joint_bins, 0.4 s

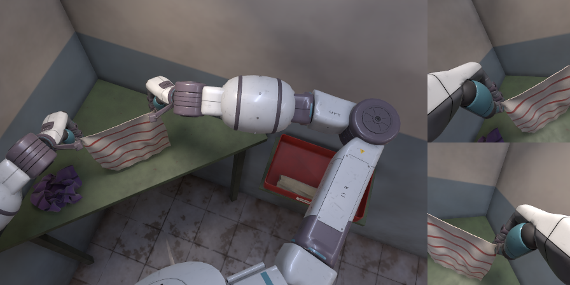R joints 127 57 -95 120 64 -61 70, 720 -142 301, 8 21 -97, 99 8 9, 0, tips 18 53 153, 30 62 155, 6 60 154. L joints 108 51 -71 120 58 -77 68, 714 110 300, 7 -18 -98, -99 6 -8, 0, tips 20 -50 153, 30 -62 155, 6 -58 153. Torso joints 454. Base. Camera 111 -87 1286, 40 -16 -90, -38 -92 0

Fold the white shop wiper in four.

127 126 128 123 129 130 125 0 128 128 128 128 128 128 128 128 128 128 126 128 123 128 129 125 0 128 128 128 128 128 128 128 128 128 128 128 128 128
